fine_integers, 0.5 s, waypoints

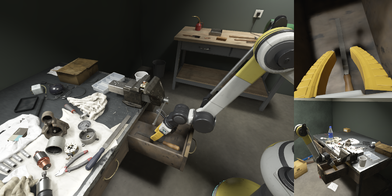R 367 573 693, 28 38 -88, 80 -59 0, 36. Camera -146 696 1390, 77 -11 -62, -15 -99 0
36693,57309,69296,-25493,-12853,-6323,3592

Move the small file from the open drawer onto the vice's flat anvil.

36758,57760,65897,-25378,-12787,-6496,3212
